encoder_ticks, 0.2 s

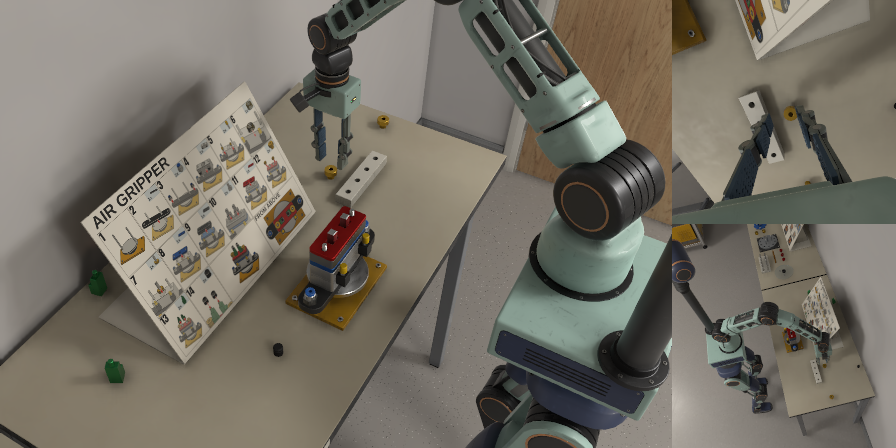R joints 20 51 0 85 0 45 -107, 562 -190 78, -1 1 -100, 100 -5 -1, 40. Torso joints 435. Base. Camera -3 801 1054, 34 -61 -72, -87 -50 1
2275,2633,2049,3014,2052,2556,828,40,435,0,0,2048

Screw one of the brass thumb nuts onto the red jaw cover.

2281,2658,2048,2992,2050,2541,827,40,435,0,0,2048
